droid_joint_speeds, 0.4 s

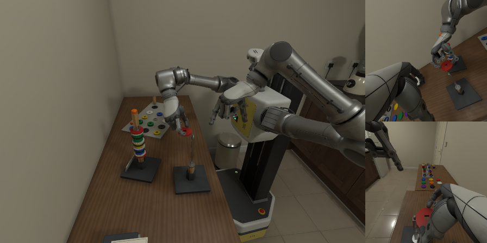R joints 101 24 -57 86 111 -63 32, 525 236 289, -45 20 -87, 44 90 -2, 31, tips 14 18 124, 18 81 124, 7 49 68, -11 46 60. L joints 115 105 -65 115 -74 94 -141, 401 336 383, 0 0 -100, -100 0 0, 73, tips 9 10 133, 17 -112 134, 7 -47 80, -10 -43 71. Torso joints 563. Base. Camera 691 834 710, -21 -83 -52, -97 23 2

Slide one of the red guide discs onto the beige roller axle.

[0.03, -0.01, -0.04, 0.20, -0.10, 0.11, 0.25, 0.85, 0.000, 0.000, 0.000, 0.000, 0.000, 0.000, 0.000, 0.000, 0.000, 0.000, 0.000, 0.000, 0.00, 0.00, 0.00, 0.00, 0.00, 0.00, 0.00, 0.29, 0.000, 0.000, 0.000, 0.000, 0.000, 0.000, 0.000, 0.000, 0.000, 0.000, 0.000, 0.000, 0.000, 0.000, 0.000, 0.000]
